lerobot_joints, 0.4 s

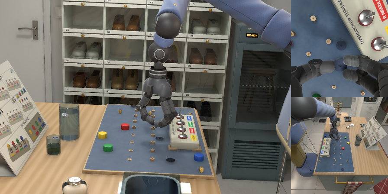R joints 120 25 -118 122 -64 15 37, 620 -56 80, 0 0 -100, -85 53 0, 15, tips 0 -20 158, 15 16 160, -15 17 160. Torso joints 637. Camera 563 1376 610, 6 -96 -29, -100 -8 4
{"j1.pos": 120.0, "j2.pos": 24.9, "j3.pos": -117.9, "j4.pos": 122.4, "j5.pos": -63.9, "j6.pos": 14.9, "j7.pos": 36.7, "grip.pos": 10, "thumb_x.pos": 0.0, "thumb_y.pos": -20.3, "thumb_z.pos": 158.4, "index_x.pos": 15.2, "index_y.pos": 16.4, "index_z.pos": 159.7, "middle_x.pos": -15.2, "middle_y.pos": 17.5, "middle_z.pos": 160.0, "t1.pos": 637.1}

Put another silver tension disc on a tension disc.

{"j1.pos": 122.2, "j2.pos": 24.0, "j3.pos": -113.4, "j4.pos": 131.0, "j5.pos": -64.2, "j6.pos": 16.2, "j7.pos": 51.4, "grip.pos": 0, "thumb_x.pos": 0.0, "thumb_y.pos": -17.5, "thumb_z.pos": 157.2, "index_x.pos": 15.2, "index_y.pos": 13.3, "index_z.pos": 158.6, "middle_x.pos": -15.2, "middle_y.pos": 14.4, "middle_z.pos": 158.8, "t1.pos": 637.6}
